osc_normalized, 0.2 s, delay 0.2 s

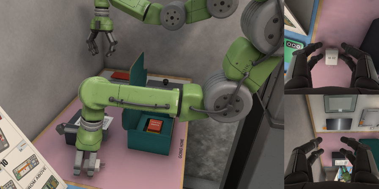R 539 -209 1017, 0 14 -99, -100 0 0, 47, tips 18 -32 147, 18 31 146, -18 31 146, -18 -31 146. L 429 229 821, 18 5 -98, 27 -96 0, 48, tips 18 32 147, 18 -32 147, -18 -32 147, -18 32 146. Base. Camera 172 664 1342, 18 -85 -50, -97 -22 3

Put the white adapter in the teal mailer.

[0.000, 0.000, 0.000, 0.000, 0.000, 0.000, 0.25, 0.000, 0.000, 0.000, 0.000, 0.000, 0.000, 0.000, 0.000, 0.000, 0.000, 0.000, 0.000, 0.000, 0.000, -0.004, 0.000, 0.000, 0.000, 0.49, 0.000, -0.012, 0.002, 0.000, -0.004, 0.000, 0.000, 0.004, 0.000, 0.000, 0.004, 0.000, 0.000, 0.000, 0.000]
